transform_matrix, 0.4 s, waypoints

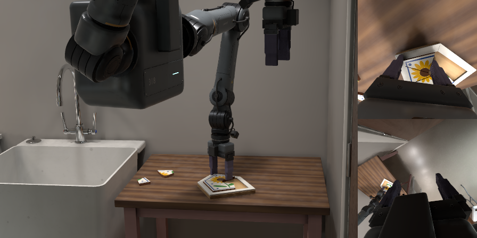R 392 9 1329, 0 0 -100, 0 -100 0, 94. L 31 527 832, 0 0 -100, 90 -44 0, 71. Base. Camera 771 -1309 1496, -43 87 -22, 90 43 -4
right matrix: 1.000 0.000 0.000 0.392 0.000 -1.000 0.000 0.009 0.000 0.000 -1.000 1.329; gripper: 0.094
left matrix: 0.441 0.897 0.001 0.031 0.897 -0.441 -0.003 0.527 -0.002 0.002 -1.000 0.832; gripper: 0.071
base: 0.000 0.000 0.000

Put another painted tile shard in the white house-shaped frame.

right matrix: 1.000 -0.001 0.000 0.392 -0.001 -1.000 0.000 0.009 0.000 0.000 -1.000 1.329
left matrix: 0.441 0.897 0.001 0.030 0.897 -0.441 -0.003 0.527 -0.002 0.002 -1.000 0.833; gripper: 0.086
